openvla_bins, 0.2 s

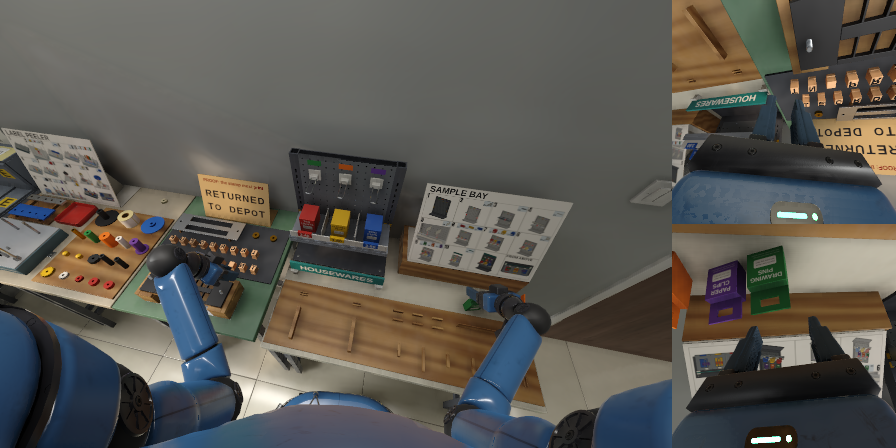R 483 224 856, 1 -4 100, -100 4 1, 66. L -325 151 786, 26 31 92, -80 -46 38, 24. Base. Camera 925, 0 -62 -78

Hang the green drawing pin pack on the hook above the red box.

134 134 128 128 121 125 179 128 128 128 128 128 128 65 128 128 128
